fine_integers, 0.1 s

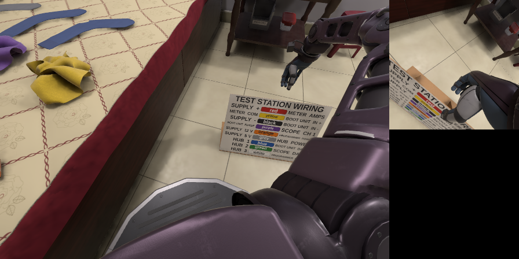R 430 -542 328, -42 26 -87, 74 -45 -50, 44, tips 13 11 105, 17 67 106, 3 67 105, -10 68 102, -23 70 92. Base. Head -21 58. Camera 115 -27 763, 50 -19 -85, -36 -93 0
43033,-54166,32816,-23264,-13042,3486,4374,1273,1093,10471,1735,6738,10580,350,6717,10499,-1032,6809,10217,-2305,6974,9151,0,0,0,-3733,10070

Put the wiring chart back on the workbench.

42971,-54135,30868,-23266,-13046,3487,4410,1288,1060,10473,1732,6757,10581,351,6736,10503,-1036,6791,10215,-2289,7019,9130,-1,1,0,-3741,10066
